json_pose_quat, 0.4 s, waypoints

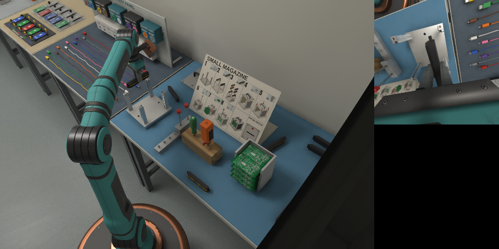R 575 329 207, 0 -1 -100, 17 99 -1, 17. Base. Camera -100 -608 1142, 47 45 -76, 62 -78 -8
{"arm": {"position": [0.575, 0.329, 0.207], "rotation": [0.001, 0.084, 0.996, -0.004], "gripper": 0.017}, "base": [0.000, 0.000, 0.000]}

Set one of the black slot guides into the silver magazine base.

{"arm": {"position": [0.573, 0.353, 0.174], "rotation": [0.001, 0.084, 0.996, -0.003], "gripper": 0.000}}
